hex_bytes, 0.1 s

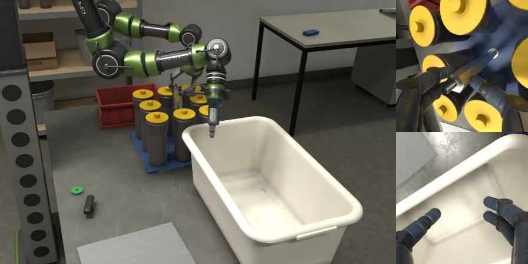R 74 705 1249, -1 100 0, 9 0 100, 61, tips 0 -39 145, 12 39 147, -12 38 146. L -55 766 1644, -49 87 0, 87 49 1, 20, tips 0 19 144, 12 -19 146, -12 -19 146. Base. Camera 1038, 2 50 86, 100 -4 0

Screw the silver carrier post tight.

8008008008008008008378008008008008008008008008008008008007FB7E67CFF1280083480D8007CA80D8007D180E800800800
